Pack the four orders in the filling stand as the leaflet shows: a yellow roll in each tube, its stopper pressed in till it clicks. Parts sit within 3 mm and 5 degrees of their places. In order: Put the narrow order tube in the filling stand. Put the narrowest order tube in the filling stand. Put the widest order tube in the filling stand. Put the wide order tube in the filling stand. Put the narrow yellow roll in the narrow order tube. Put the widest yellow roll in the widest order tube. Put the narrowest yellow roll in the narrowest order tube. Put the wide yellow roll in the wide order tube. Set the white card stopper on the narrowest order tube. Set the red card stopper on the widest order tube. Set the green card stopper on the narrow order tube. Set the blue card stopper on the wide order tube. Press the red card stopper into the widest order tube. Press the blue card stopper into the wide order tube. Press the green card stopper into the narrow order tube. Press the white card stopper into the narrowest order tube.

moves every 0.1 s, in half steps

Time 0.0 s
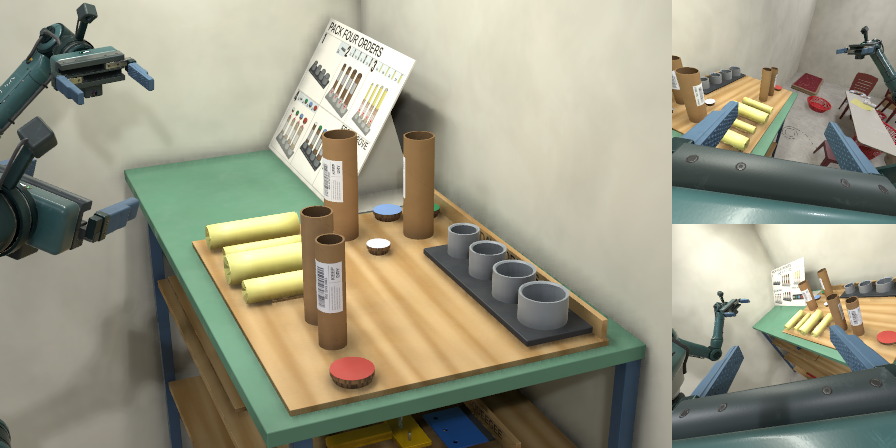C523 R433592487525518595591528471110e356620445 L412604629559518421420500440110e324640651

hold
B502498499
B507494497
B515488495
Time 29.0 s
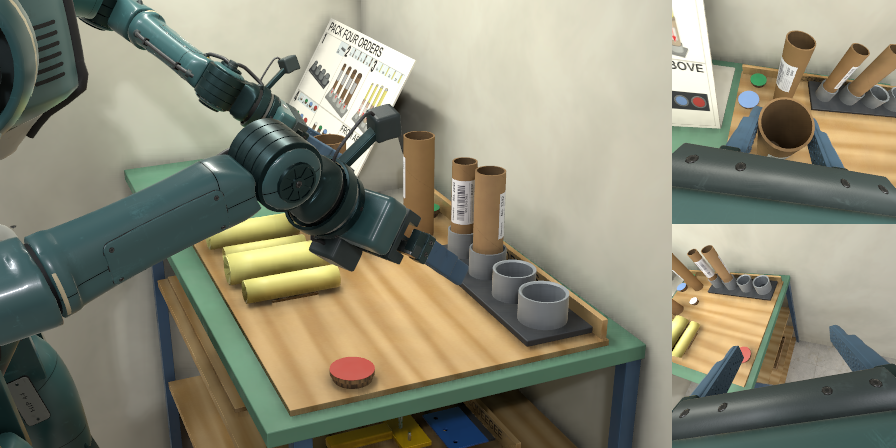C523 R517606469554564554571500429110e423585403 L498630621579559517521500402054e403572659

L515438485502506501500
L538424460502512501500
L562428435500518500500
L577436415500522500500
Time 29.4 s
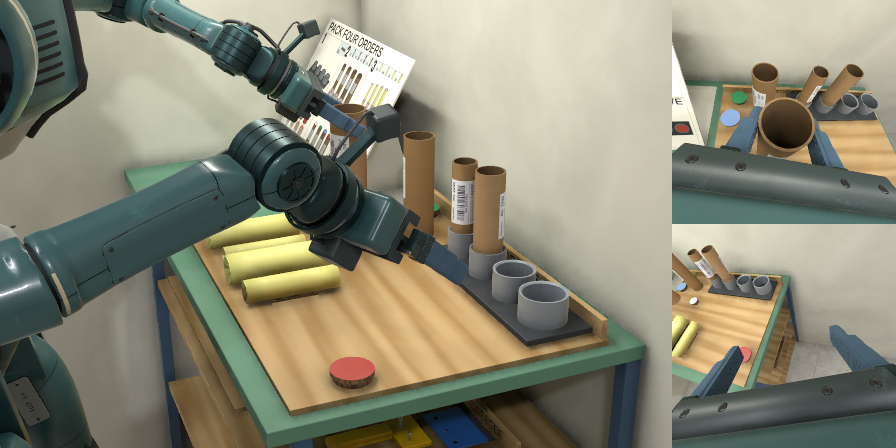C523 R517606469554564554571500429110e423585403 L509614610580559509510500401054e410569658

L579448403500524500500
L580462397501524498500
L581472395501522498500
L581482393500520500500
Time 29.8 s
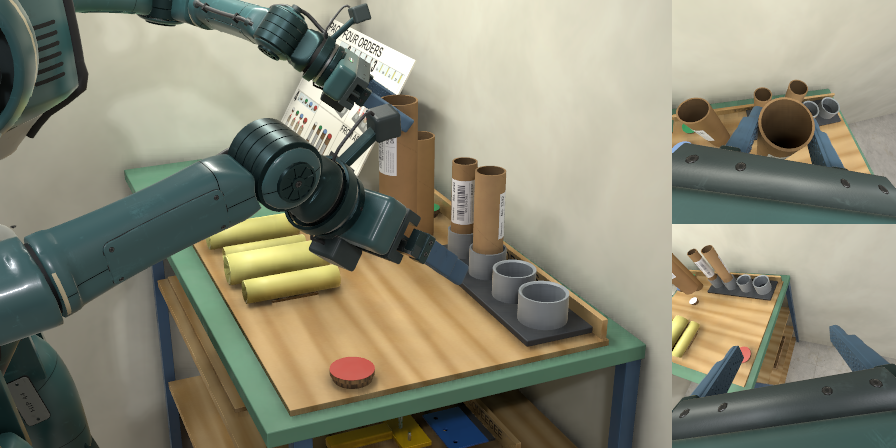C523 R517606469554564554571500429110e423585403 L527607587581559495493501400054e431569648

L581490393498518499500
L585500395498516499500
L587508400500514500500
L590516403500512500500
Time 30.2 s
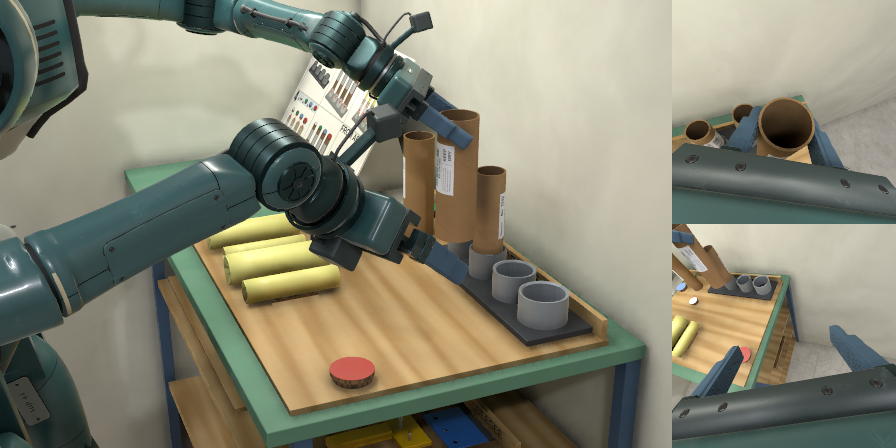C523 R517606469554565554571500429110e423585403 L546607565579559485481500402054e449570630

L592520408501508498500
L589526416501506498500
L583528426
L568526446
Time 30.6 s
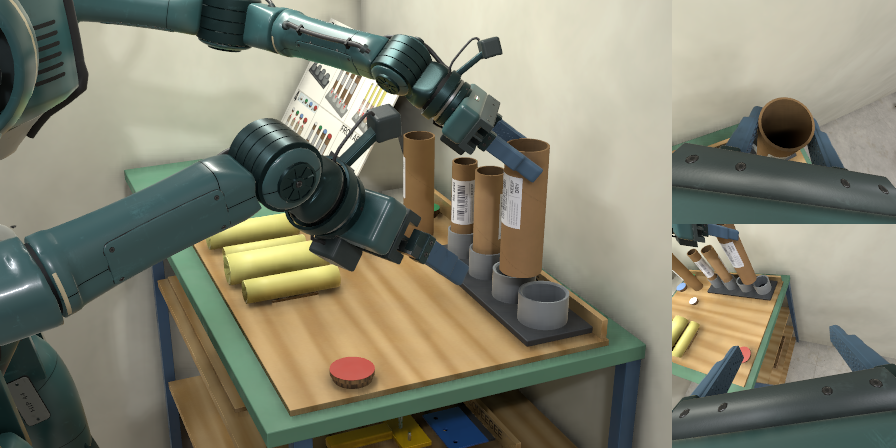C523 R517606469554565554571500429110e423585403 L565612547579559482477500403054e461571604

L548520464500500500500
L524512484
L508506497
hold
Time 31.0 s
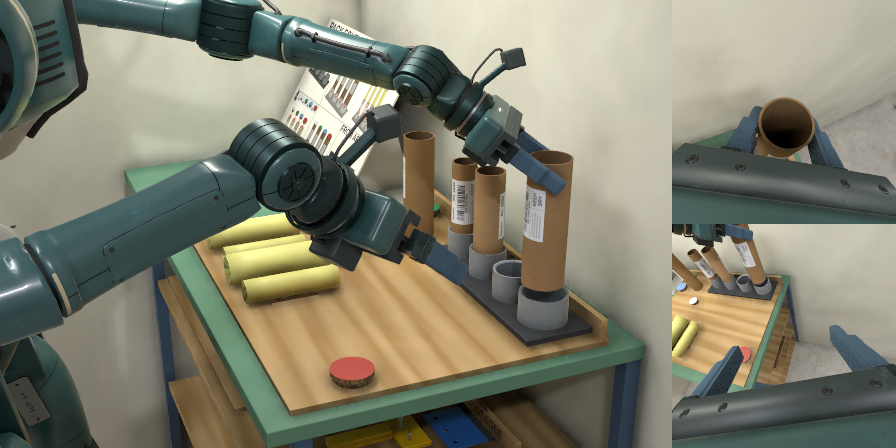C523 R517606469554564554571500429110e423585403 L570614543579559482477500403054e463571591

hold
hold
hold
L502510505498500499500
L502518505
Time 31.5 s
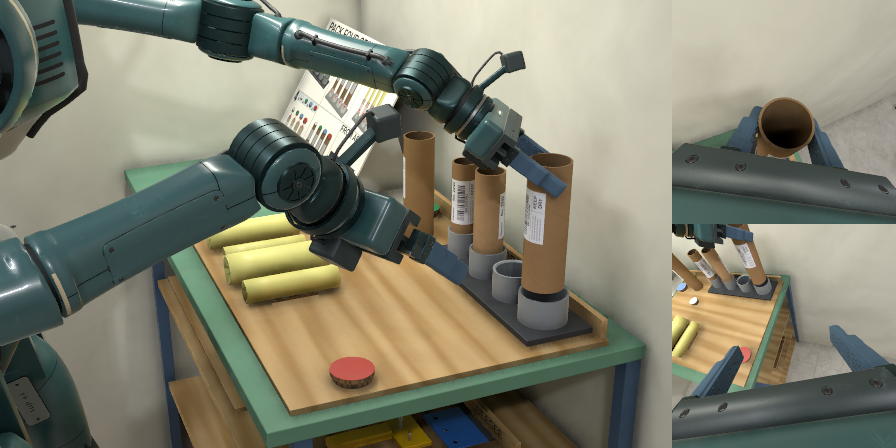C523 R517606469554564554571500429110e423585403 L570616544579559481477500403054e463571591

L503522503
L500522500
L500532500
L500540500
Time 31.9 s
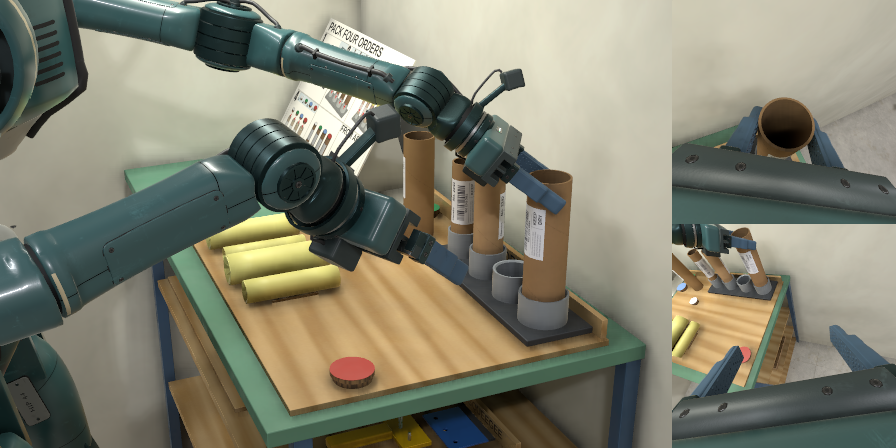C523 R517606469554564554571500429110e423585403 L570622544579559481477499403054e462574589

L502538501
L500532500
L500518500
L500506500
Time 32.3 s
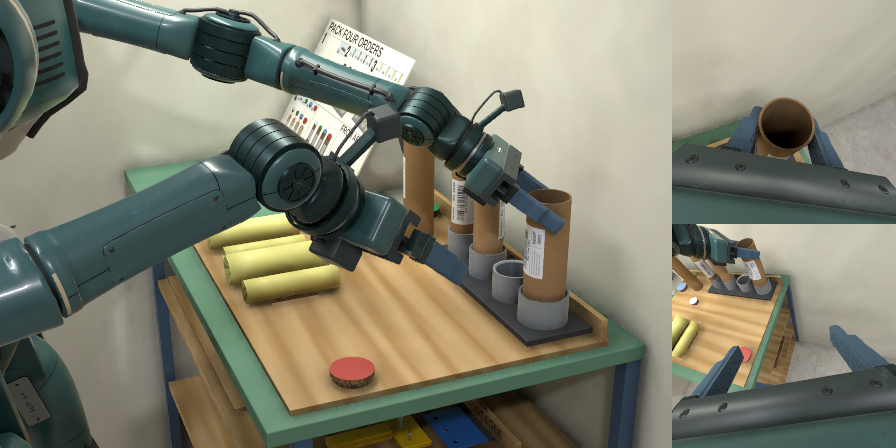C523 R517606469554564554571500429110e423585403 L570628544579559481477500403054e461577586

hold
hold
L499500502501500498515
hold
L500500500
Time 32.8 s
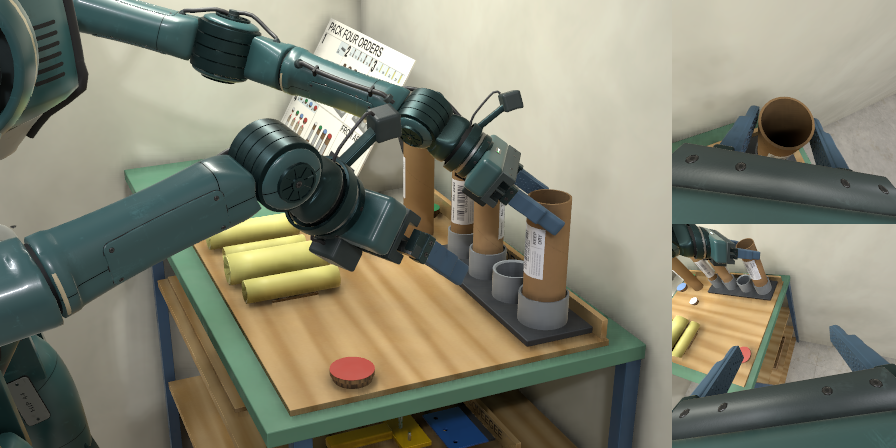C523 R517606469554564554571500429110e423585403 L570628544579558482477500403066e461578586

hold
hold
hold
L478484506499500502507
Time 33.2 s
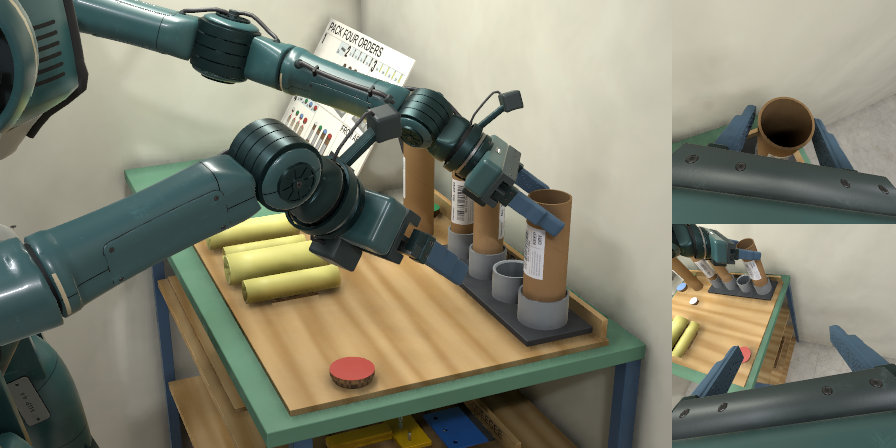C523 R517606469554564554571500429110e423585403 L570628544579558482477500403069e461578586

L455468514499498502500
L437460537500494500500
L426458554500490500500
L421464580499484502500e465488615
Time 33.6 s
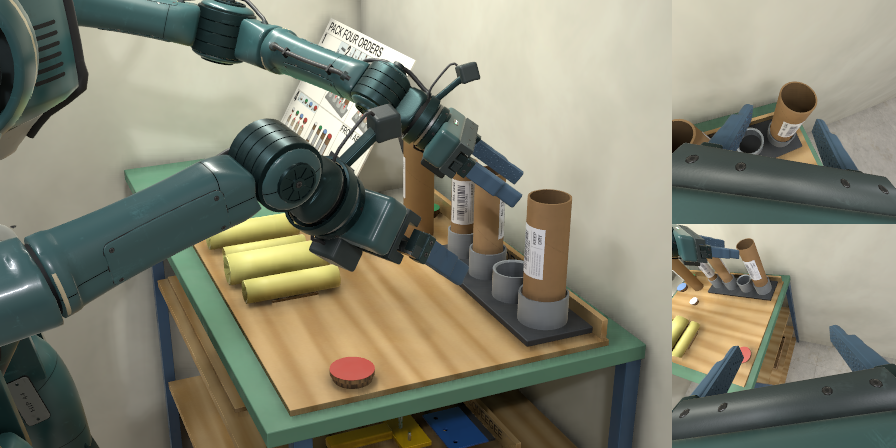C523 R517606469554564554571500429110e423585403 L557620551580558485481500402076e458576608

L424476600499478502500e458488606
L429486613501474503500
L431494619500474504500
L436498623500474504500
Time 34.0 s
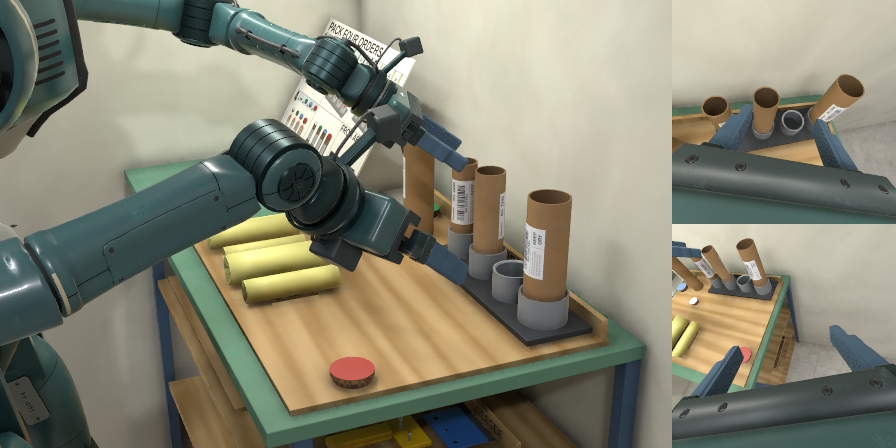C523 R517606469554564554571500429110e423585403 L539616577580560501501500400076e447574630

L442504623498474504500
L443510626499476502500
L447514627501478503500
L452514621501480503500
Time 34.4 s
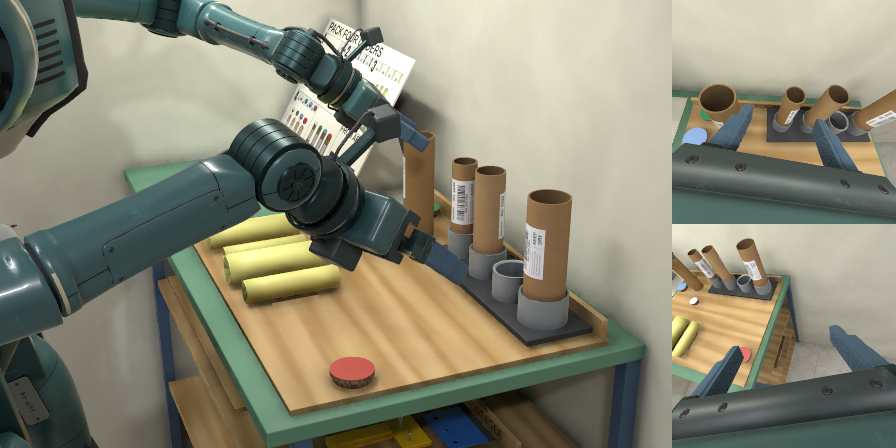C523 R517606469554564554571500429110e423585403 L527618605578561515519500402076e432573646

L455514613499482502500
L464510591499488502500
L476508564499492502500
L488506534
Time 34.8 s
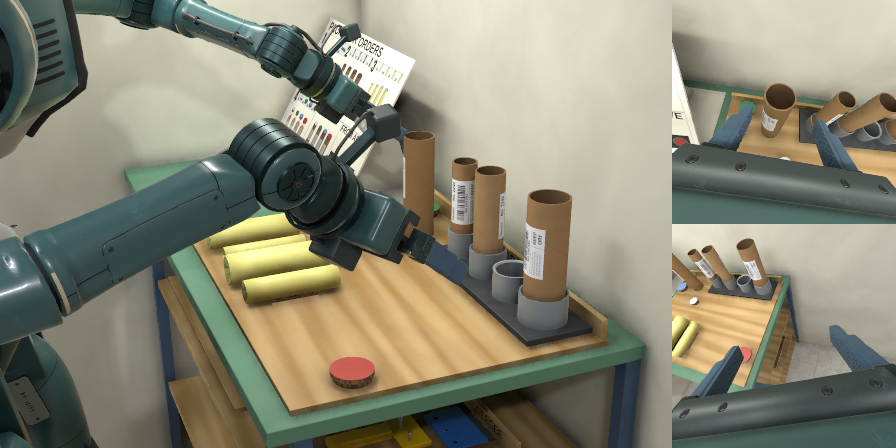C523 R517606469554564554571500429110e423585403 L520620622575562521527499404076e420571654

hold
L499500502502498501500
hold
hold
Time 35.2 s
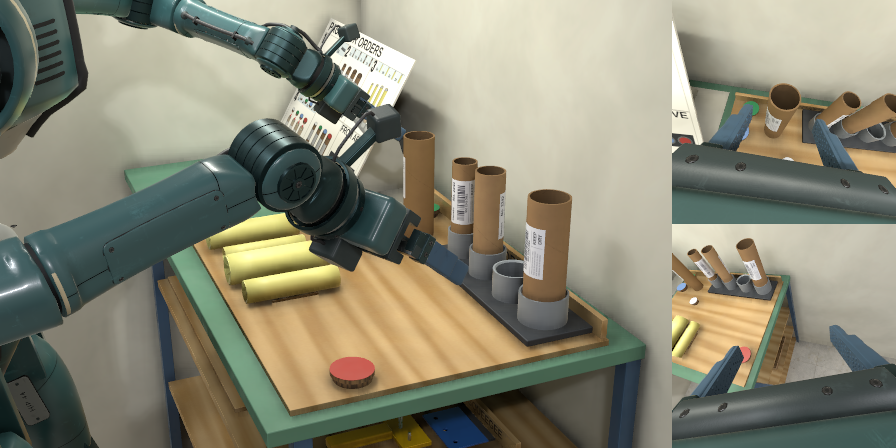C523 R517606469554564554571500429110e423585403 L520620623575562522528500404076e419571654

L521516507
L543534511
L551542513500502500500
L550540514
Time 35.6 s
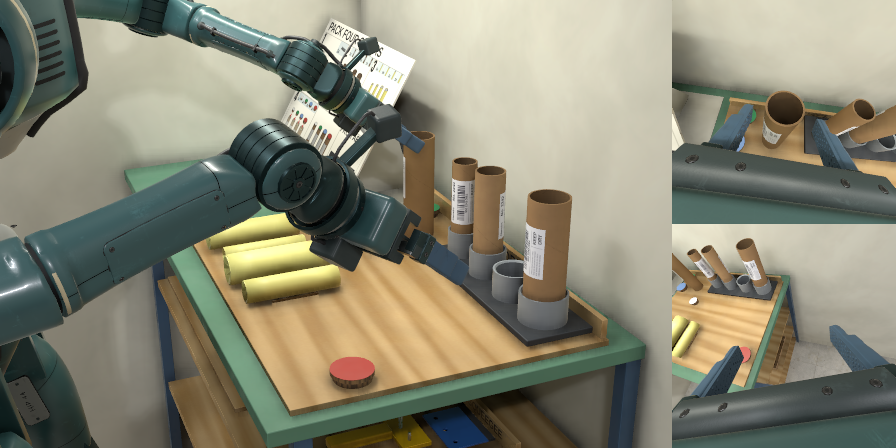C523 R517606469554564554571500429110e423585403 L529627625575562521527500404076e424574651

L543534511
L531526509
L517514505
hold
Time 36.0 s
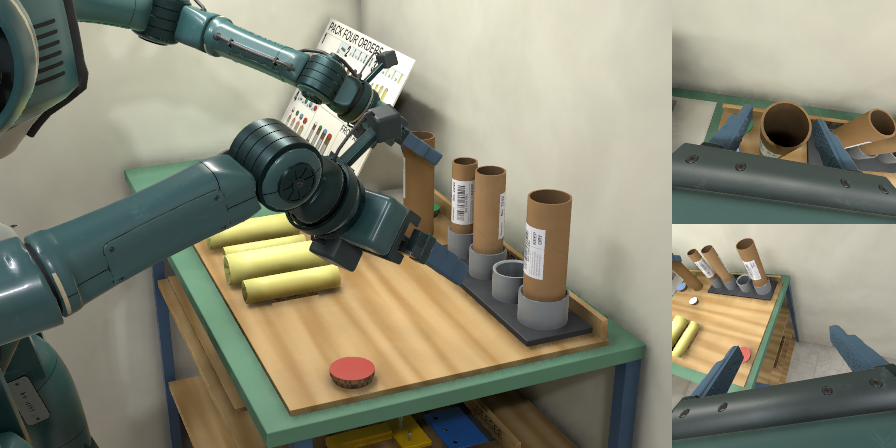C523 R517606469554564554571500429110e423585403 L535632627575562521527500404076e428577647

hold
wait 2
L500500500500500500468
hold
hold
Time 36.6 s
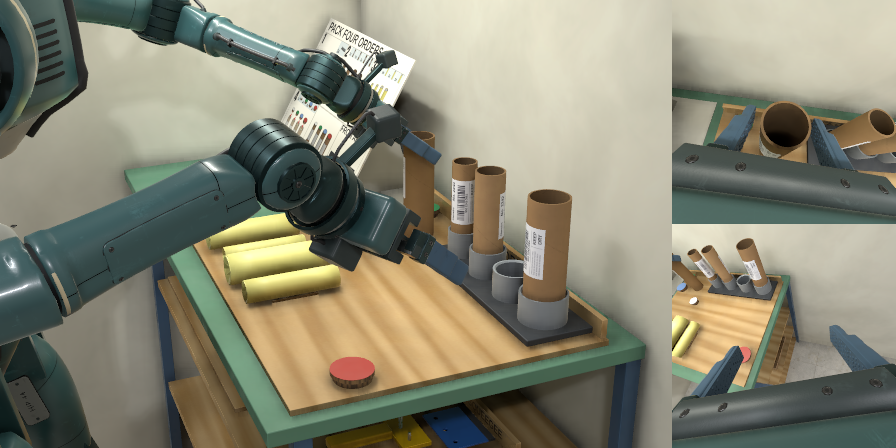C523 R517606469554564554571500429110e423585403 L534632627575562521527500404065e428577647

hold
hold
hold
hold
hold
